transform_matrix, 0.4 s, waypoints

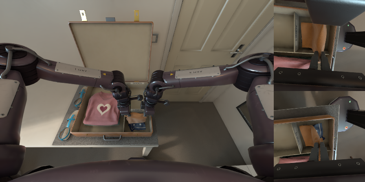R 416 -53 229, -7 14 -99, -100 0 7, 5. L 417 48 229, -7 -14 -99, -100 0 7, 7. Base. Head 0 52. Camera 133 0 825, 62 0 -79, 0 -100 0
right matrix: -0.005 -0.998 -0.068 0.416 -0.991 -0.004 0.135 -0.053 -0.135 0.068 -0.988 0.229; gripper: 0.005
left matrix: 0.012 -0.998 -0.065 0.417 -0.990 -0.003 -0.138 0.048 0.138 0.066 -0.988 0.229; gripper: 0.007
base: 0.000 0.000 0.000
head: 0.001 0.902

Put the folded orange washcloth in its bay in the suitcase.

right matrix: 0.005 -0.998 -0.062 0.377 -0.991 -0.013 0.136 -0.053 -0.136 0.061 -0.989 0.156; gripper: 0.007
left matrix: 0.022 -0.998 -0.059 0.377 -0.990 -0.014 -0.140 0.048 0.139 0.061 -0.988 0.156
head: 0.003 0.902
